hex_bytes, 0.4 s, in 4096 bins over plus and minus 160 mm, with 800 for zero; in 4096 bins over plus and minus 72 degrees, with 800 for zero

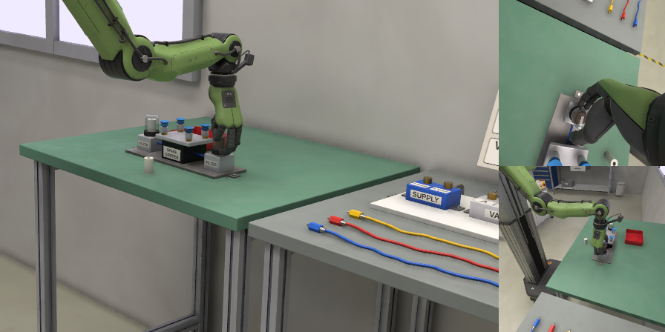R -49 431 1928, -28 82 50, 41 57 -71, 56, tips 15 11 124, 24 82 126, 6 82 125, -10 40 66. Base. Camera 1354, 1 25 97, 100 -4 0

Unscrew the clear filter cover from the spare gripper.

7F27FF803811ABBC186B7800800800800800800800800800800800800800800800
